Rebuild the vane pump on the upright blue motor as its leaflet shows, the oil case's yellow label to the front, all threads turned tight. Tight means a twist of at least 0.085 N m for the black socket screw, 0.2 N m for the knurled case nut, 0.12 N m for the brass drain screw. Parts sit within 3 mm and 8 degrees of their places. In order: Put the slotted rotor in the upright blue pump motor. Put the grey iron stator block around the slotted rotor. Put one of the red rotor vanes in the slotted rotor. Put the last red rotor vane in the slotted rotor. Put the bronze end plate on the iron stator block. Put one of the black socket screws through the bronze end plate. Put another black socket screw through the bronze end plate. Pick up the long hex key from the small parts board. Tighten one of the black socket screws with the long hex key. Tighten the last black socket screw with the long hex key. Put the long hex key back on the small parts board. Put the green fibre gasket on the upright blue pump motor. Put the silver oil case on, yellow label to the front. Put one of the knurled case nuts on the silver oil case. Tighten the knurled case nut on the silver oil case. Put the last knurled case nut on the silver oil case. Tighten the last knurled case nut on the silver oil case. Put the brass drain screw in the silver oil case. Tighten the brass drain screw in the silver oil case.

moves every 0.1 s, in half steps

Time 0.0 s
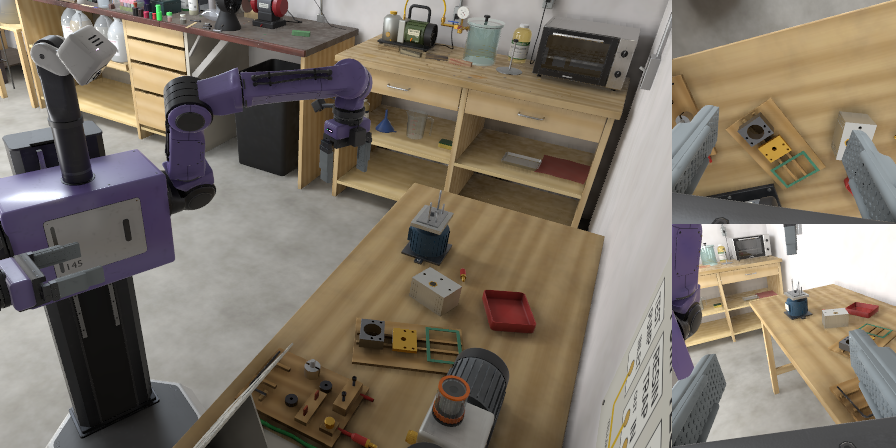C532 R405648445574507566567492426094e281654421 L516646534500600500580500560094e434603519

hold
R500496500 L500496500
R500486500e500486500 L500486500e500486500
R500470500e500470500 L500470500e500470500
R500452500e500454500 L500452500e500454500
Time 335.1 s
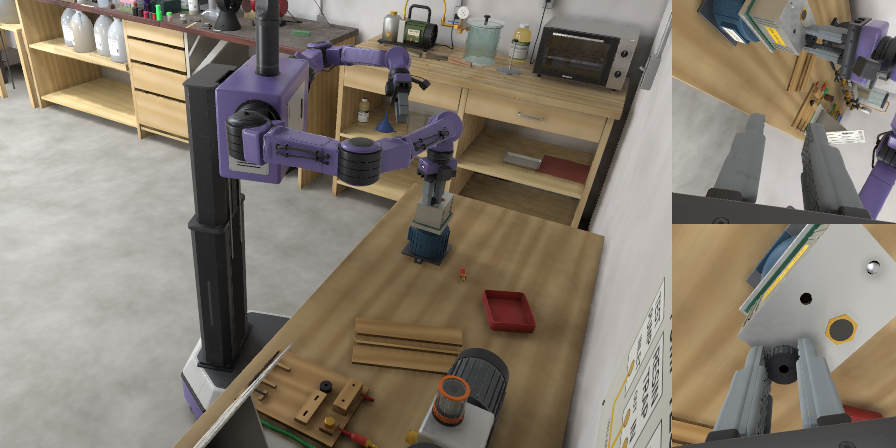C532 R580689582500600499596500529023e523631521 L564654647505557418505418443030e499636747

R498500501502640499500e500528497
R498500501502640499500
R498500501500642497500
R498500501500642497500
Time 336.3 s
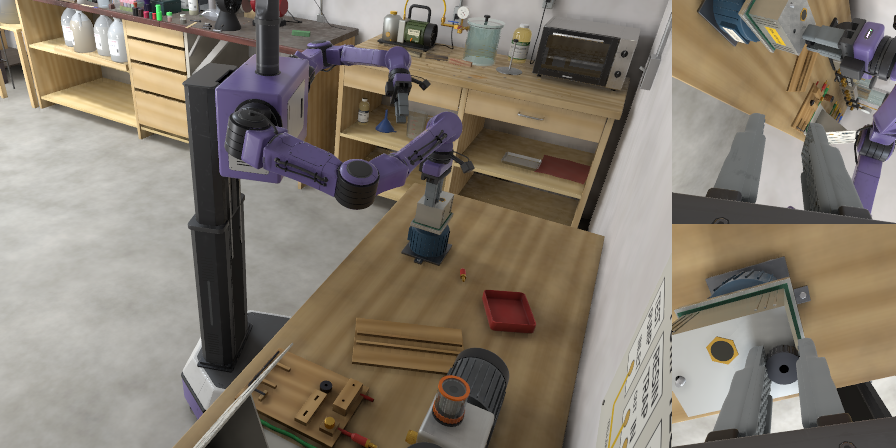C532 R580689582500600499437499422023e523646523 L564654647505557418505418443030e499636747

R498500501502640499500
R498500501502640499500
R498500501502642499500
R498500501502642499500
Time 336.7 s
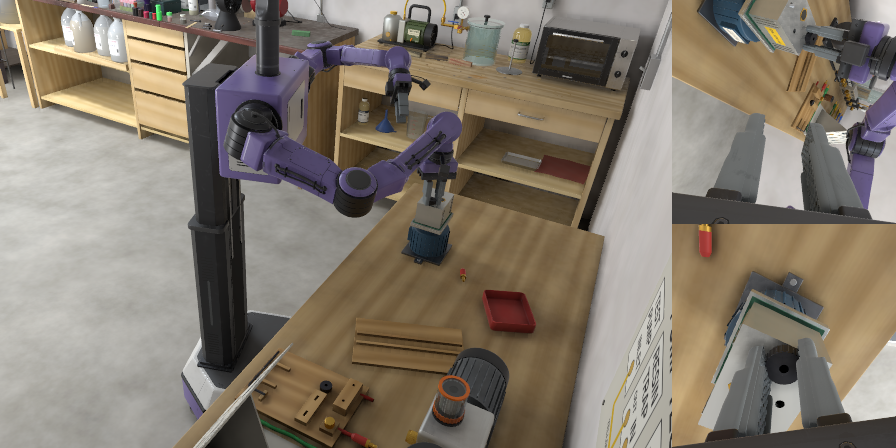C532 R580689582500600499400500495023e522652525 L564654647505557418505418443030e499636747

R498500501500642497500
R498500501500632497500
R498500501500616497500
R498500501502586499500
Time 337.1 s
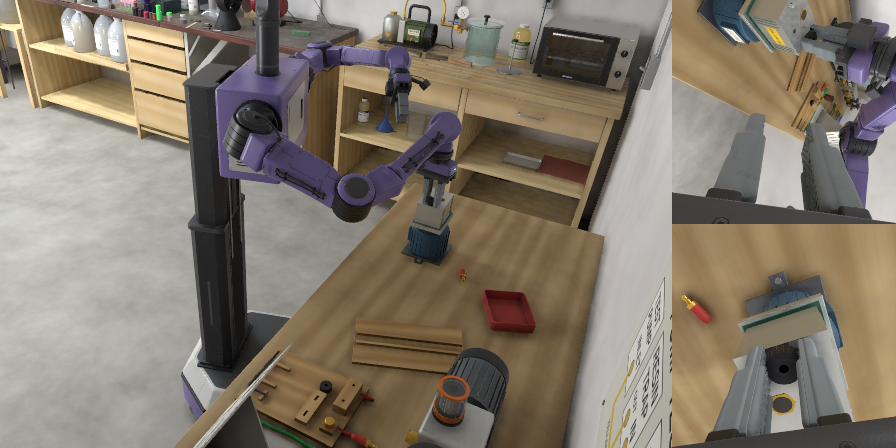C532 R580689582500600499425501566023e522657527 L564654647505557418505418443030e499636747

R498500501502548499500
R498500501502518499511
hold
hold
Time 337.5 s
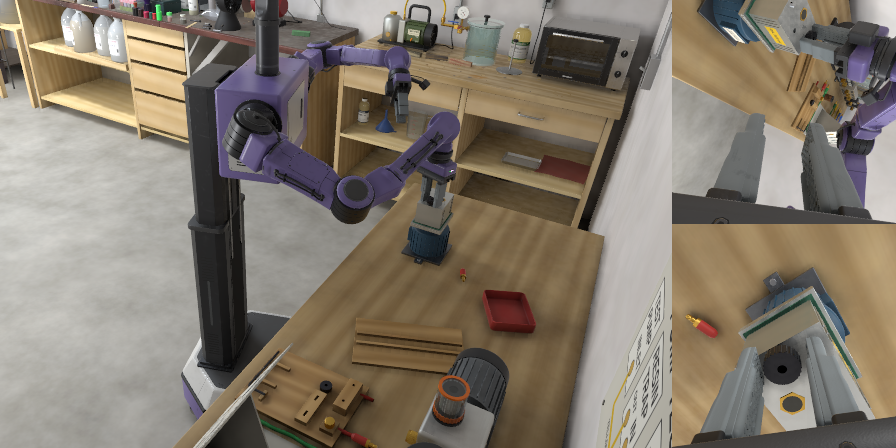C532 R580689582501600500435501576034e521659528 L563654647505557418505418443030e499636747

hold
R500500500500484500500
R500500500500454500500
R500500500498418501500
R500500500498388501500
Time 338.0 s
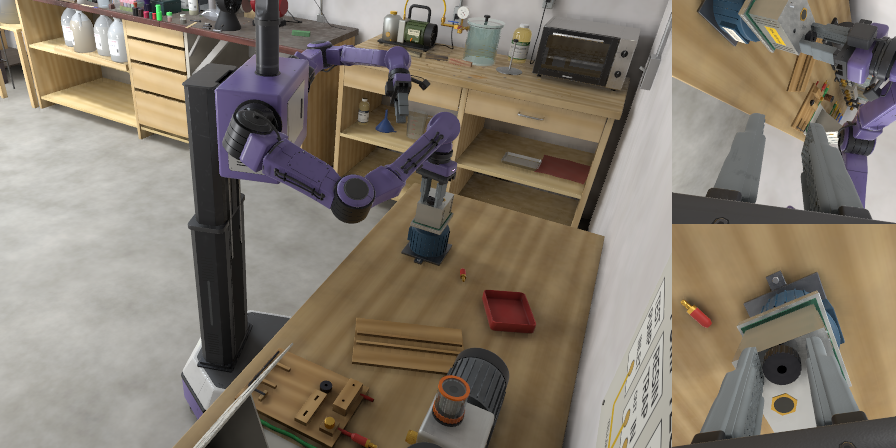C532 R580689582500600500420501559034e521657527 L564654647505557418505418443030e499636747

R500500500498370501500
R500500500500362500500e501474486
R500500500500360500500
R500500500500358500500
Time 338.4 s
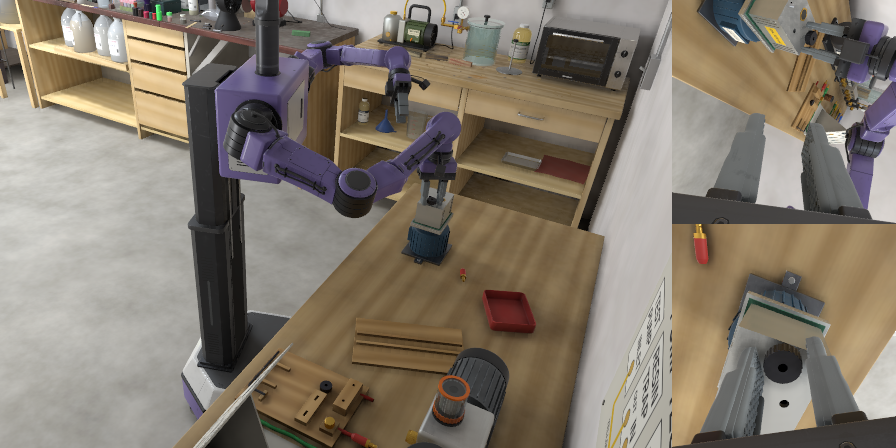C532 R580689582500600499400500494034e522652524 L564654647505557418505418443030e499636747

R500498500500358500500
R499498498500358500500
R500498500500360500500
R500498500498360501500e503470495
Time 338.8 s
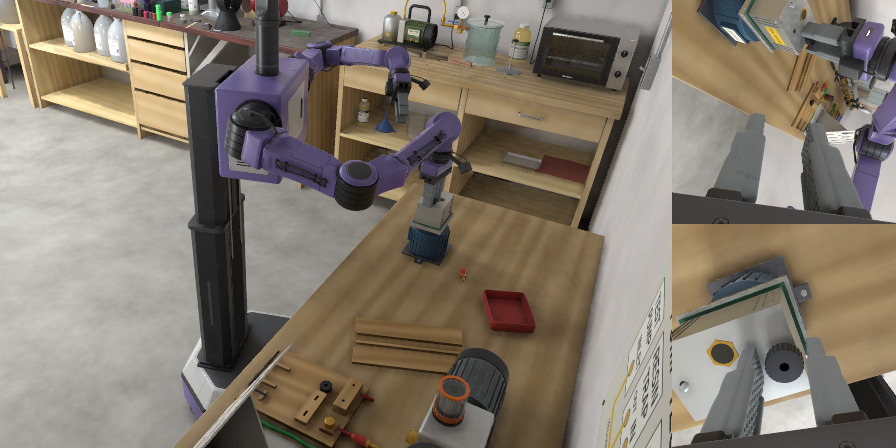C532 R580689582501600500448500415034e522646522 L564654647505557418505418443030e499636747

R500500500498360501500
R500500500498360501500
R502500499500360500500
R499498498500358500500
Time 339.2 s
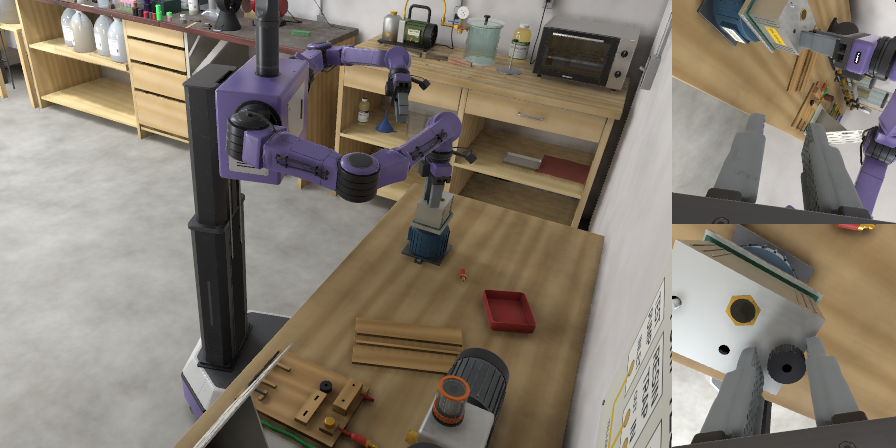C532 R580689582501600499529499404034e523640522 L564654647505557418505418443030e499637747

R499498498501358502500
R500498500498358501500e500474497
R500500500498360501500
R500500500500360500500
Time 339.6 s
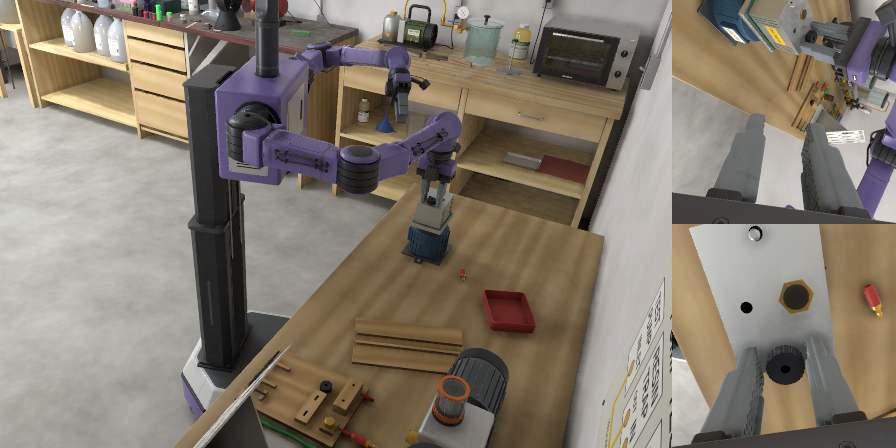C532 R580689582501600499591499459034e523635521 L563654647505557418505418443030e499637747

R500498500500360500500
R500500500498360501500
R500500500498358501500e501480502
R500500500498358501500
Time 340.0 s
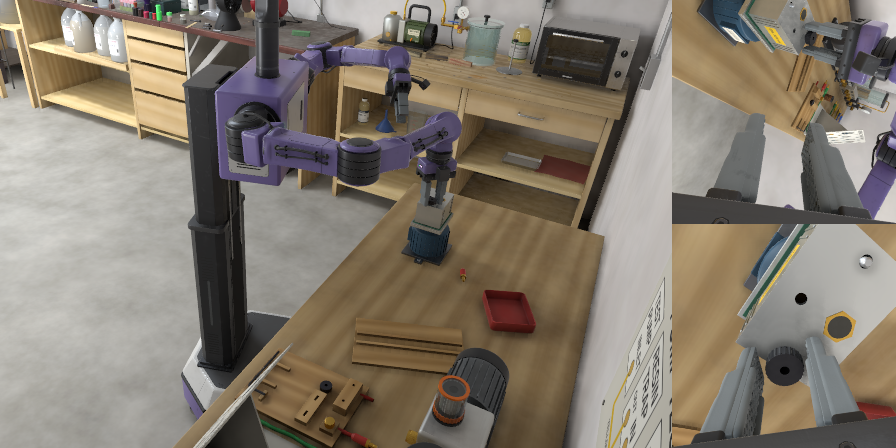C532 R580689582501600499595499531034e523631521 L563654647505557418505418443030e499637747

R500500500500358503500
R499502498498360501500
R500498500500368500500
R500498500500384500500e498488501
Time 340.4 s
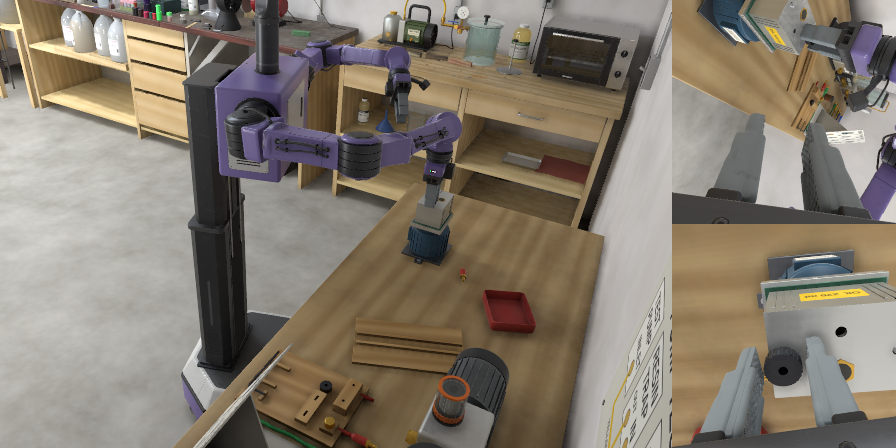C532 R580689582501600499530500595034e523627521 L564654647505557418505418443030e499636747

R500500500500414500500
R500500500498452501500
hold
hold
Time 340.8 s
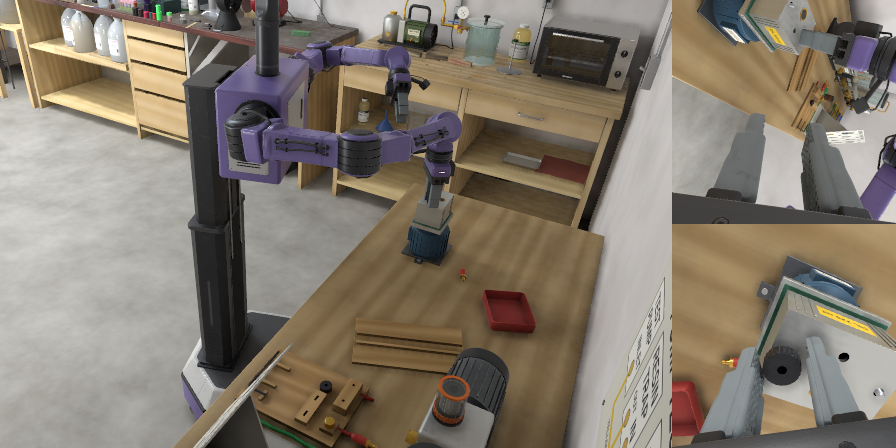C532 R580689582500600499492501600034e523626522 L564654647505557418505418443030e499637747

hold
R499500498500500500483
hold
hold
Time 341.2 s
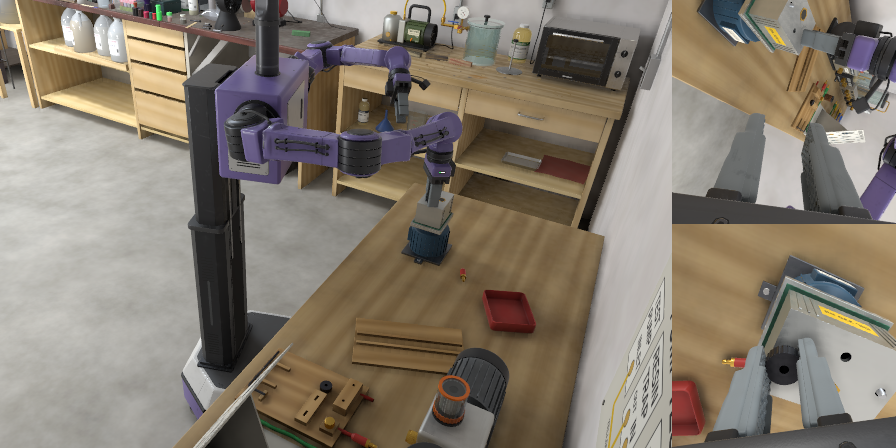C532 R580689582500600499492501600023e523626522 L564654647505557418505418443030e499637747

hold
R498500501500506500493
R498500501502532499504
R498500501502564499500
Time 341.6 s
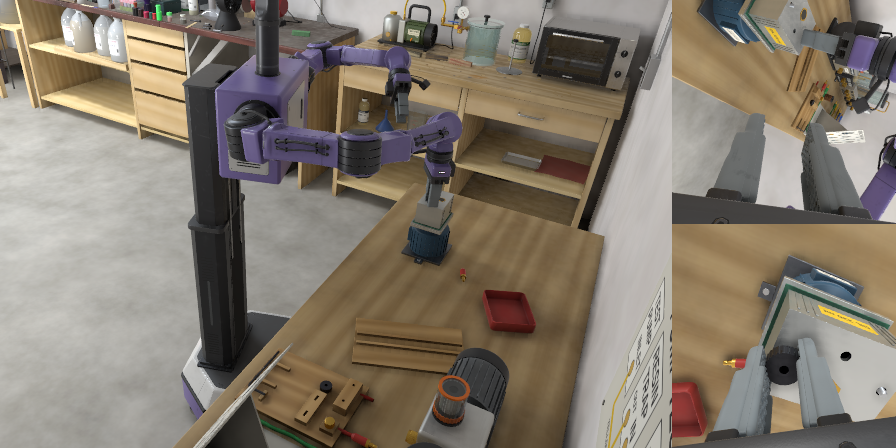C532 R580689582500600499493501600023e523626522 L564654647505557418505418443030e499637747

R498500501502600499500
R498500501500622500500
R498500501502636499500e503522500
R498500501502640499500
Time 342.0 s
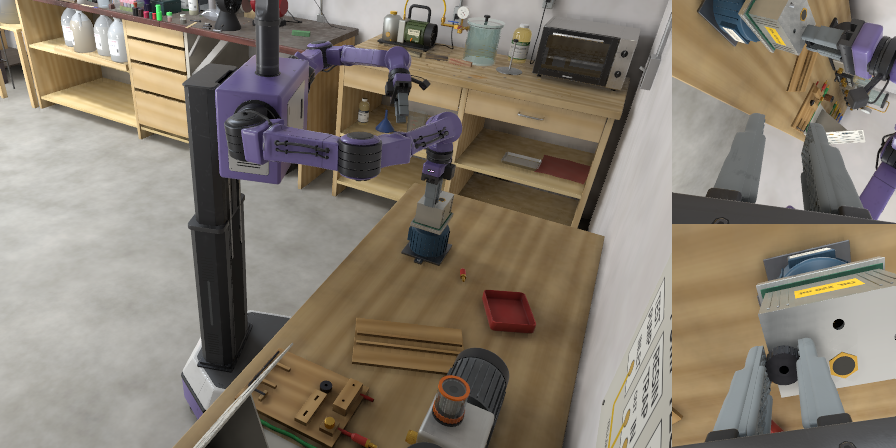C532 R580689582500600499559501581023e523628521 L564654647505557418505418443030e499637747

R498500501502640499500
R498500501502642499500e502528499
R498500501502642499500
R498500501503642497500
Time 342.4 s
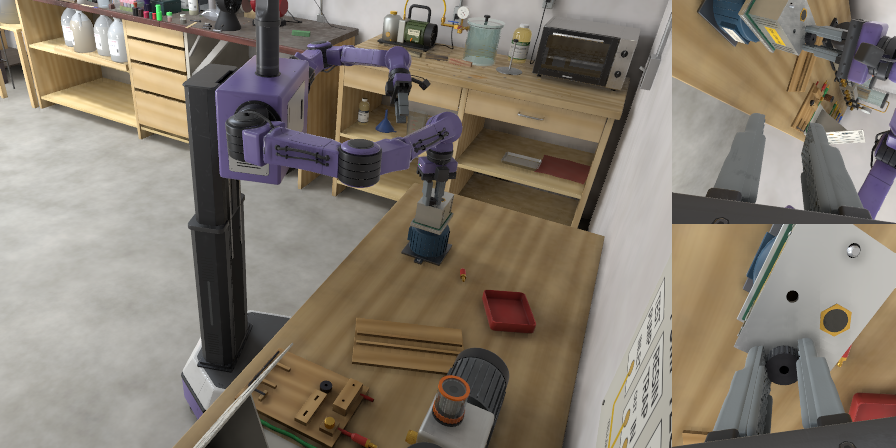C532 R580689582500600499600500509023e523633521 L564654647505557418505418443030e499637747

R498500501503640497500
R498500501502640499500
R498500501502642499500e498534501
R498500501502642499500
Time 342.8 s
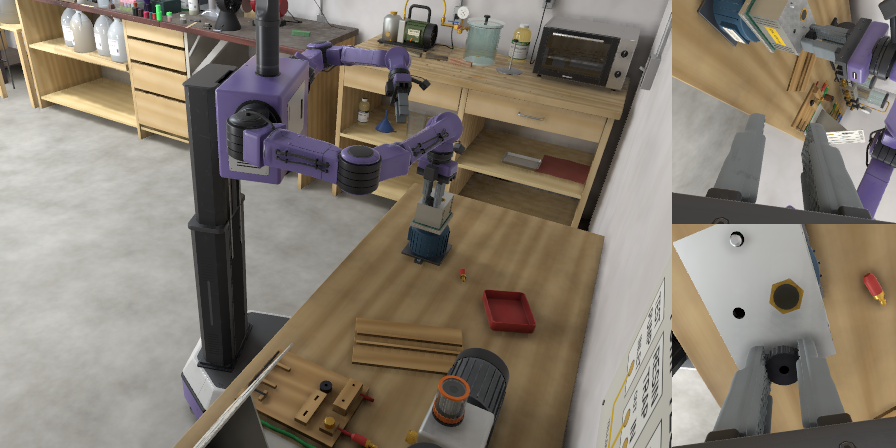C532 R581689582500600499573499431023e523637521 L564654647505557418505418443030e499637747

R498500501502642499500
R498500501502642499500
R498500501502642499500
R497500503502642499500
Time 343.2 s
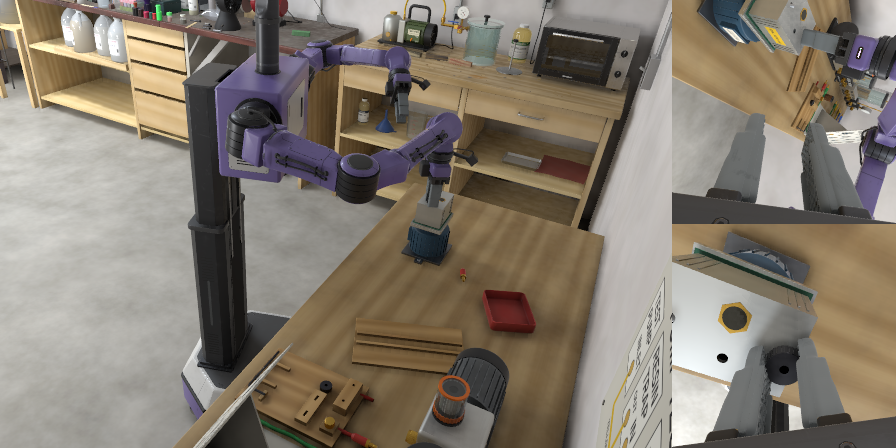C532 R581690582500600499496499400023e523642522 L564654647505557418505418443030e499636747

R497500503502640499500e500534506
R497500503502640499500
R497500503502640499500
R497500503502642499500e497538513
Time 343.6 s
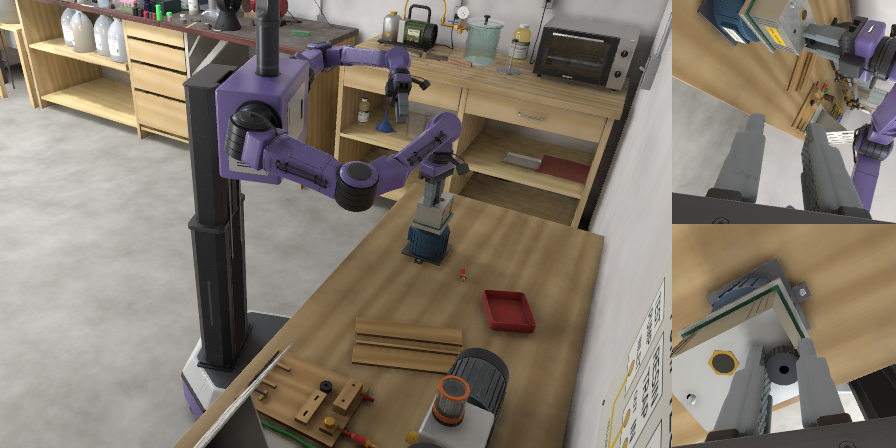C532 R581690582501600499422500437023e522648523 L564654647505557418505418443030e499637747

R497500503502642499500
R497500503502642499500
R497500503502642499500
R500500503502638499500
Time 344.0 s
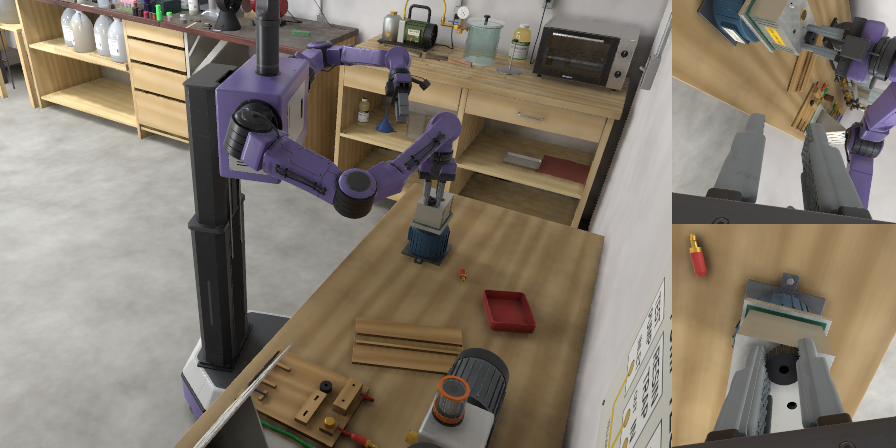C532 R580690582500600499401501517023e522653525 L564654647505557418505418443030e499636747

R500500503503624497500
R500500503503604497500
R500500503502566499500
R500500503502532499511
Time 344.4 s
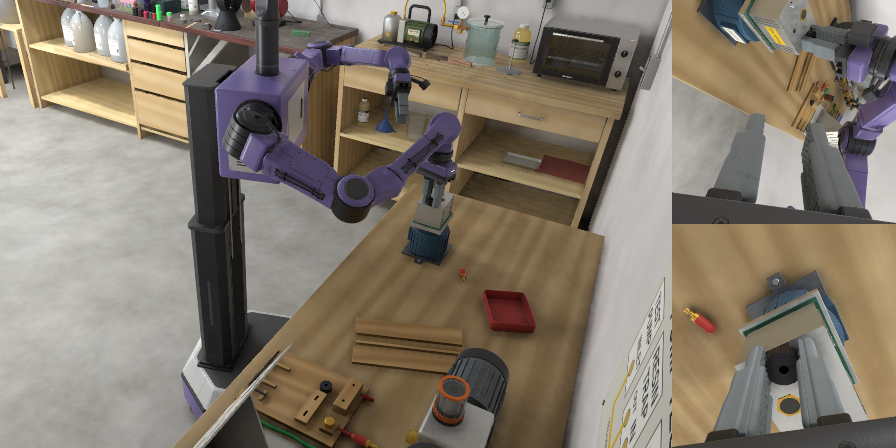C532 R580690582500600499432501574023e521658527 L564654647505557418505418443030e499636747

hold
hold
R500498500500500500500
R499500498500494500500
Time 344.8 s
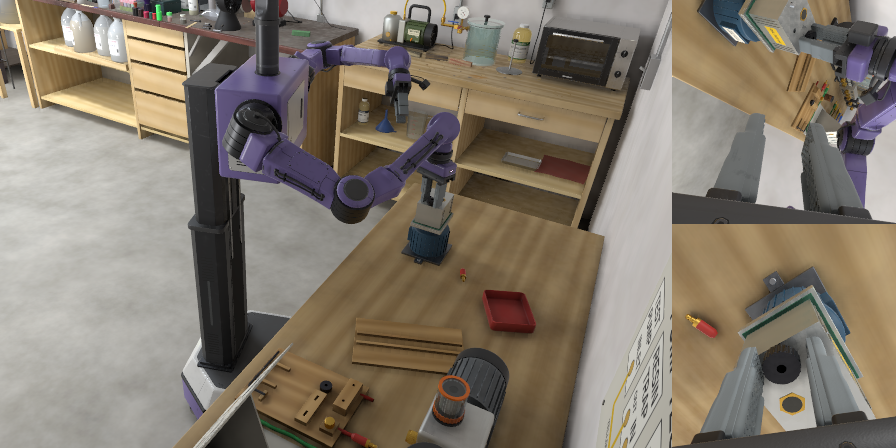C532 R580690582501600500435501576034e521658527 L563654647505557418505418443030e499636747

R499500498500470500500
R500500500500436500500
R500498500498402501500
R500498500498378501500e504474489
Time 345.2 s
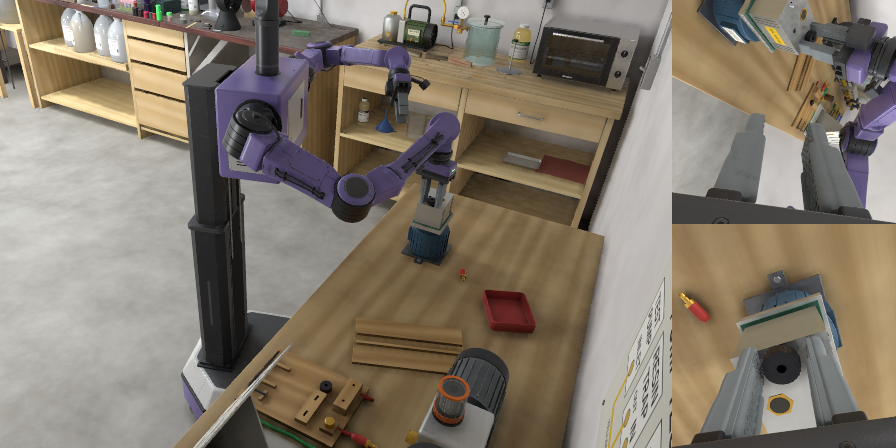C532 R580690582501600499415501553034e522656526 L563654647505557418505418443030e499636747

R499500498498364501500
R500500500500360500500
R500500500500358500500
R500500500500360500500
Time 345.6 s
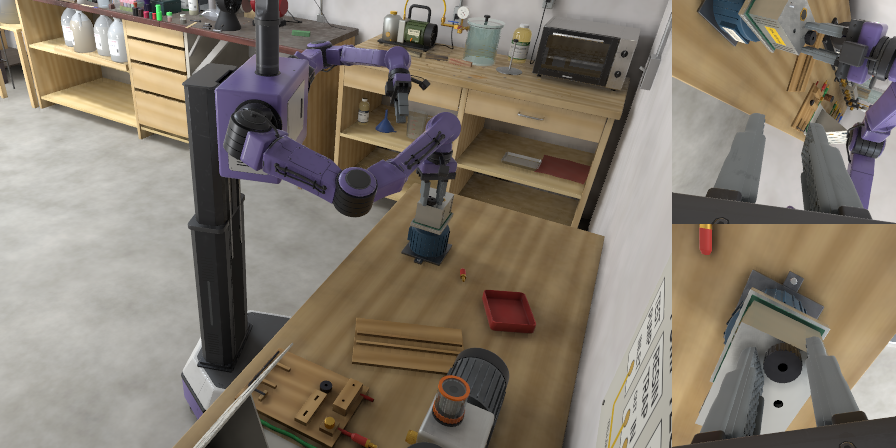C532 R580690582501600499404500473034e522651524 L564654647505557418505418443030e499636747

R499500498498360501500
R500498500498360501500
R500498500498358501500e502470493
R502498499500358500500
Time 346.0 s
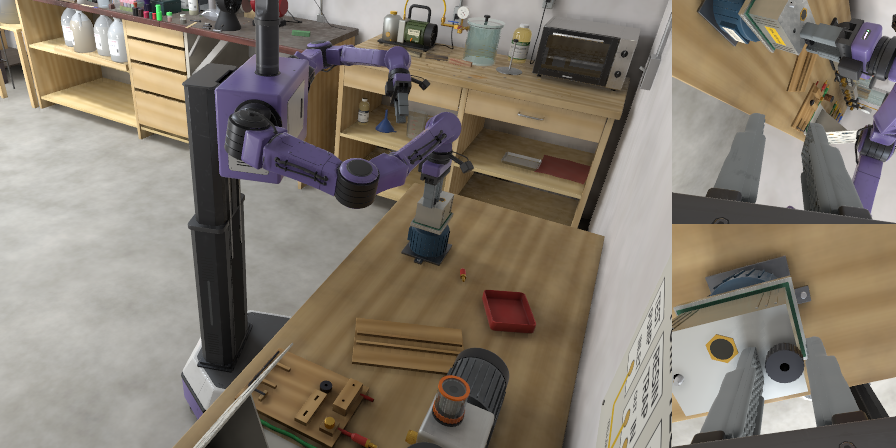C532 R580690582501600499447499415034e523644522 L564654647505557418505418443030e499636747

R500500500501360502500
R500498500501360502500
R500500500498360501500
R499500498500358500500e500476497
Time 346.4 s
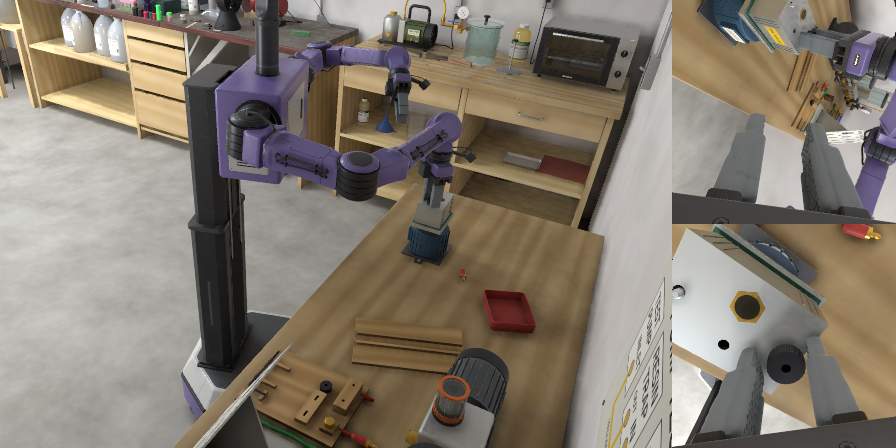C532 R580690582500600499539499408034e523639521 L564654647505557418505418443030e499637747

R500500500500358500500 Le500500500
R500498500500360500500
R500500500498360501500
R500498500498360501500
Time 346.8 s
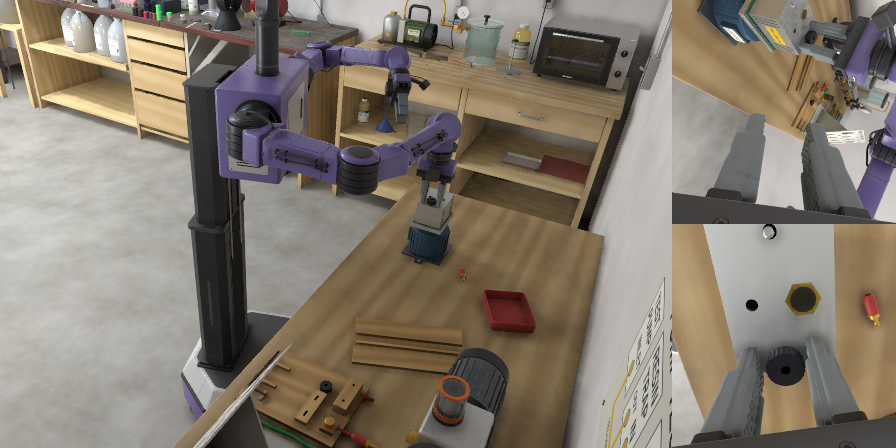C532 R580690582501600499595499468034e523636521 L563654647505557418505418443030e499637747

R498500501498358501500
R498500501500358500500
R499500498500358500500
R500500497500360503500
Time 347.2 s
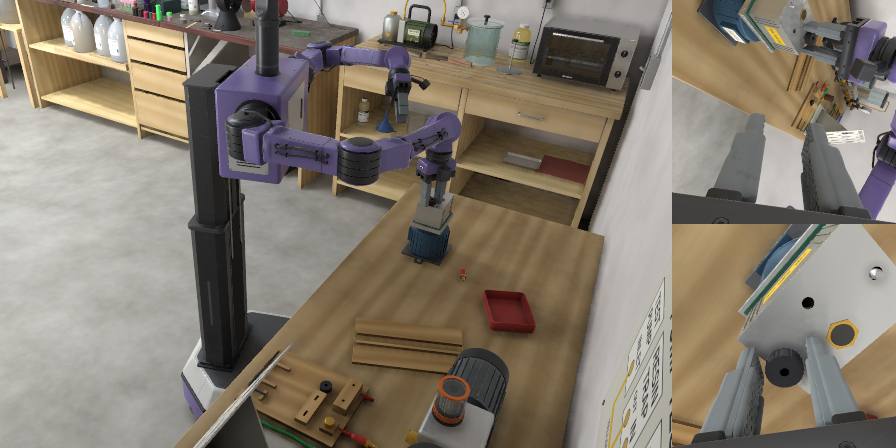C532 R580690582501600499586499551034e523630521 L563654647505557418505418443030e499637747

R500498500498360501500e500482503
R500498500498362501500
R498500501500376500500
R500500500498396501500
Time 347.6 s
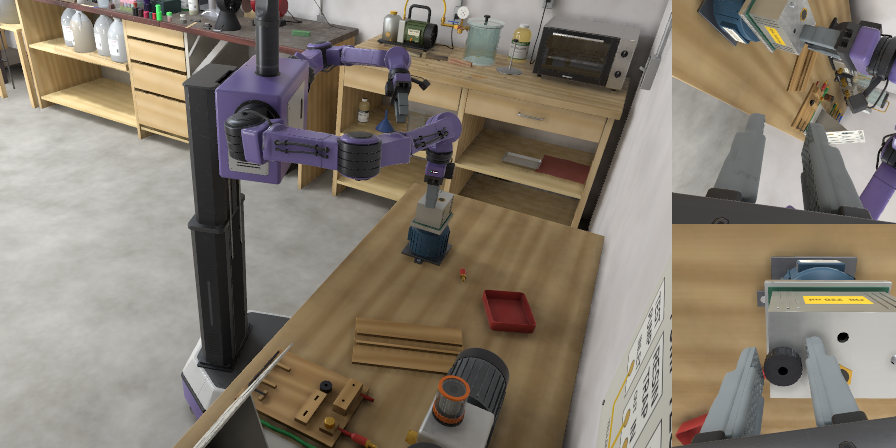C532 R580690582501600499522500598034e523627521 L564654647505557418505418443030e499637747

R500500500500434500500
hold
R500498500500492500500
hold
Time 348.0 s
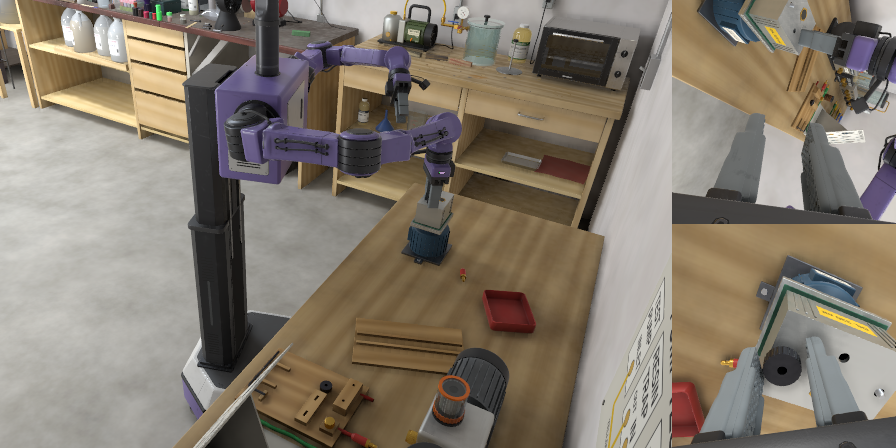C532 R580690582501600500493500600034e523626522 L564654647505557418505418443030e499637747

hold
R499500498500500500483
hold
hold
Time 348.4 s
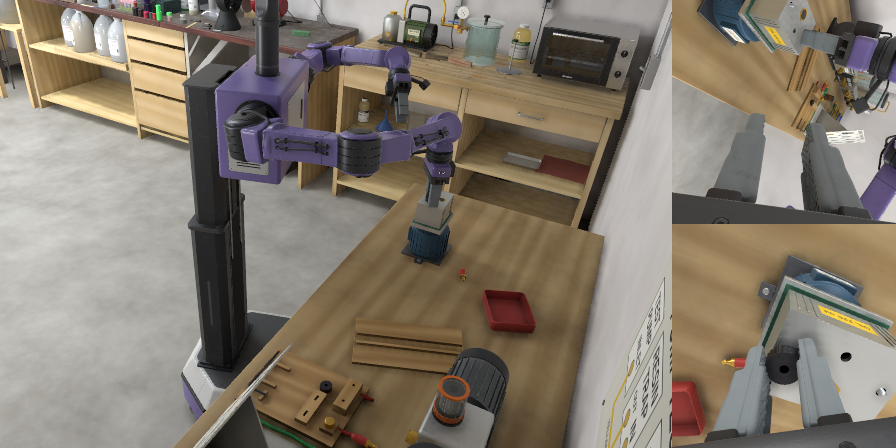C532 R580689582501600499492501600023e523626522 L564654647505557418505418443030e499637747

hold
R498500501500506500493
R498500501500530500504
R498500501500562500500
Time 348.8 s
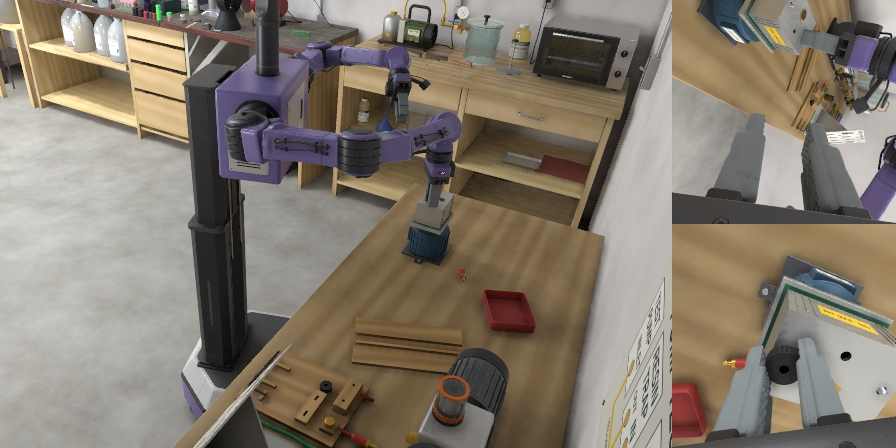C532 R580689582501600499497501600023e522626522 L564654647505557418505418443030e499637747

R498500501500598500500
R498500501500622500500e502522499
R498500501502636499500
R498500501502640499500
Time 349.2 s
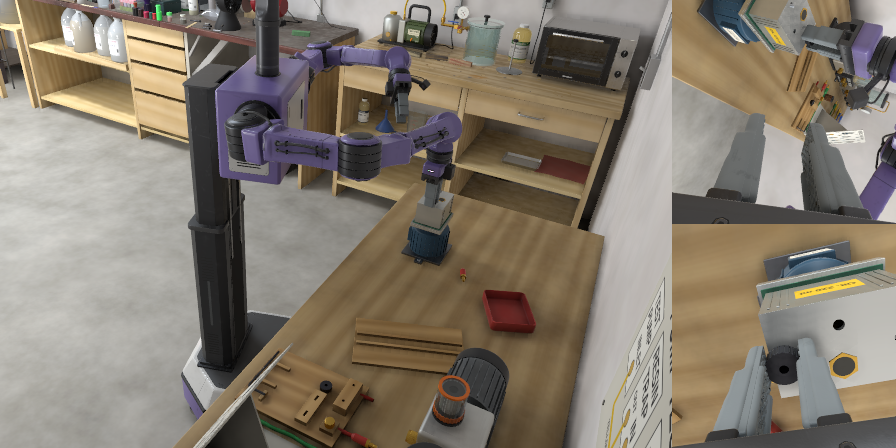C532 R580690582500600499559501581023e523629521 L564654647505557418505418443030e499637747

R498500501502642499500
R498500501502642499500
R498500501502642499500e500530497
R498500501502642499500
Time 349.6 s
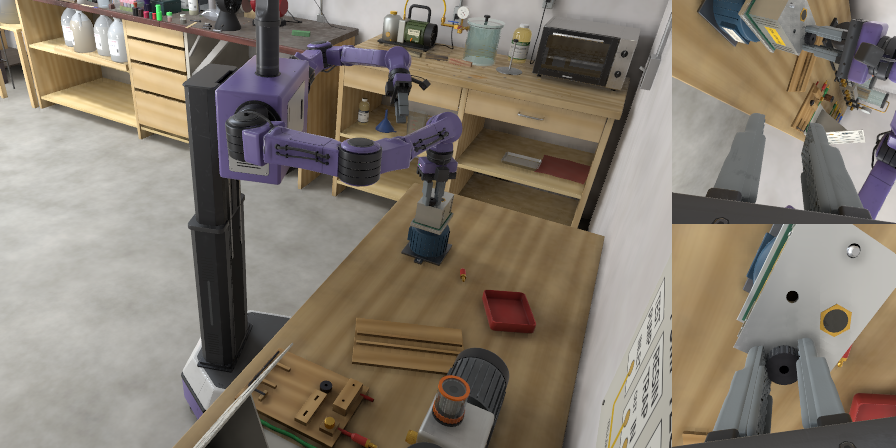C532 R580690582500600499600500509023e523632521 L564654647505557418505418443030e499637747

R498500501502640499500
R498500501503640497500
R498500501502640499500
R498500501502642499500e497536500
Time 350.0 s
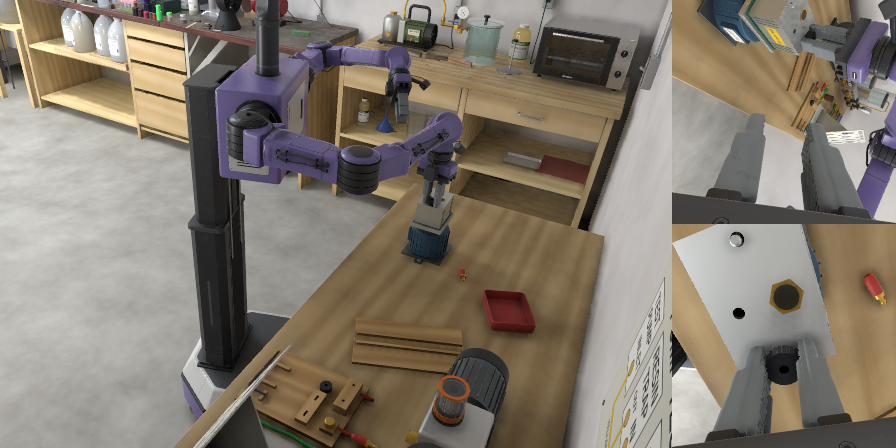C532 R581690582500600500573500431023e523637521 L564654647505557418505418443030e499637747

R498500501502642499500
R498500501502642499500
R497500503502640499500
R497500503500640500500
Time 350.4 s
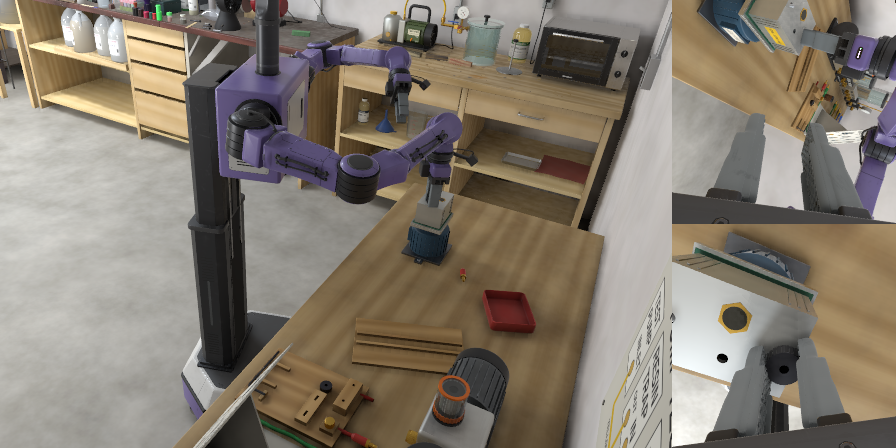C532 R581690582500600500507500400023e523642522 L564654647505557418505418443030e499636747

R497500503500640500500
R497500503502642499500
R497500503502642499500e498540510
R497500503502642499500
